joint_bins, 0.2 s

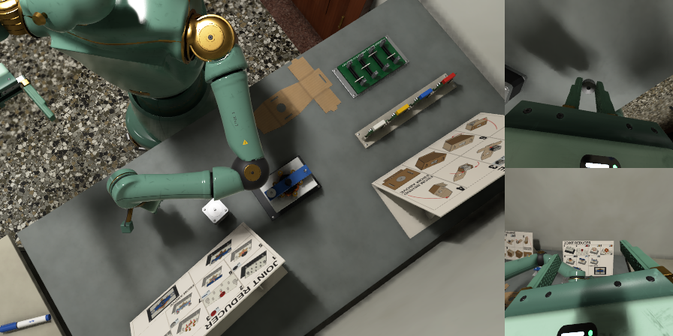R joints 111 44 -48 135 -131 70 20, 440 -32 520, 60 79 -14, 79 -57 22, 110. L joints 83 31 -79 109 -147 116 24, 476 102 70, 1 -1 -100, -23 -97 1, 25. Torso joints 204. Base. Camera 588 420 1241, -22 -4 -98, -18 98 0

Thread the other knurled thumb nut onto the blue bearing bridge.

128 128 128 128 128 128 128 255 122 156 136 161 127 135 153 29 128 128 128 128
